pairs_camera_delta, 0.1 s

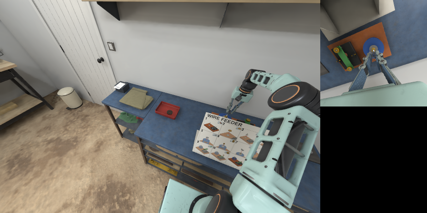R 514 29 781, -1 70 72, -86 -37 35, 15. Base. Camera 1544, 0 -70 -71

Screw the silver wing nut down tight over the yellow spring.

position x=+0 y=+9 z=+9 rotation rx=+0.1 ry=-0.1 rz=-0.7 grip=-15 | base forward=+0 left=+0 turn_left=+0.0
